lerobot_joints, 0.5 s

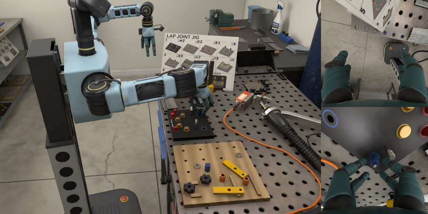R joints 98 12 -109 74 -81 69 117, 540 -6 47, 11 7 -99, -57 82 0, 31, tips 18 -24 131, 19 24 131, -19 20 131, -19 -20 130. L joints 3 105 9 109 -71 96 -69, 387 418 207, 0 0 -100, 0 -100 0, 112, tips 19 66 131, 19 -66 131, -19 -66 131, -19 66 131. Torso joints 670. Base. Camera 47 -1071 777, 22 82 -53, 96 -27 -1
{"right_j1.pos": 98.0, "right_j2.pos": 11.5, "right_j3.pos": -109.1, "right_j4.pos": 74.5, "right_j5.pos": -81.1, "right_j6.pos": 69.0, "right_j7.pos": 116.7, "right_grip.pos": 28, "right_thumb_x.pos": 18.5, "right_thumb_y.pos": -23.6, "right_thumb_z.pos": 130.8, "right_index_x.pos": 18.6, "right_index_y.pos": 23.7, "right_index_z.pos": 131.0, "right_middle_x.pos": -18.6, "right_middle_y.pos": 20.2, "right_middle_z.pos": 130.6, "right_ring_x.pos": -18.6, "right_ring_y.pos": -20.0, "right_ring_z.pos": 130.3, "left_j1.pos": 3.4, "left_j2.pos": 105.5, "left_j3.pos": 8.8, "left_j4.pos": 109.2, "left_j5.pos": -71.3, "left_j6.pos": 96.1, "left_j7.pos": -69.1, "left_grip.pos": 100, "left_thumb_x.pos": 18.6, "left_thumb_y.pos": 66.1, "left_thumb_z.pos": 131.1, "left_index_x.pos": 18.6, "left_index_y.pos": -66.1, "left_index_z.pos": 131.0, "left_middle_x.pos": -18.6, "left_middle_y.pos": -66.1, "left_middle_z.pos": 131.0, "left_ring_x.pos": -18.6, "left_ring_y.pos": 66.1, "left_ring_z.pos": 131.0, "t1.pos": 670.5, "forward.pos": 0.0, "left.pos": 0.0, "turn_left.pos": 0.0}

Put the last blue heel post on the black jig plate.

{"right_j1.pos": 104.0, "right_j2.pos": 18.1, "right_j3.pos": -107.6, "right_j4.pos": 81.8, "right_j5.pos": -78.5, "right_j6.pos": 72.8, "right_j7.pos": 118.7, "right_grip.pos": 28, "right_thumb_x.pos": 18.5, "right_thumb_y.pos": -24.0, "right_thumb_z.pos": 130.8, "right_index_x.pos": 18.6, "right_index_y.pos": 23.5, "right_index_z.pos": 131.0, "right_middle_x.pos": -18.6, "right_middle_y.pos": 23.1, "right_middle_z.pos": 131.1, "right_ring_x.pos": -18.6, "right_ring_y.pos": -23.9, "right_ring_z.pos": 130.6, "left_j1.pos": 3.4, "left_j2.pos": 105.5, "left_j3.pos": 8.9, "left_j4.pos": 109.2, "left_j5.pos": -71.3, "left_j6.pos": 96.1, "left_j7.pos": -69.0, "left_grip.pos": 100, "left_thumb_x.pos": 18.6, "left_thumb_y.pos": 66.1, "left_thumb_z.pos": 131.1, "left_index_x.pos": 18.6, "left_index_y.pos": -66.1, "left_index_z.pos": 131.0, "left_middle_x.pos": -18.6, "left_middle_y.pos": -66.1, "left_middle_z.pos": 131.0, "left_ring_x.pos": -18.6, "left_ring_y.pos": 66.1, "left_ring_z.pos": 131.0, "t1.pos": 670.6, "forward.pos": -0.1, "left.pos": 0.0, "turn_left.pos": 0.0}
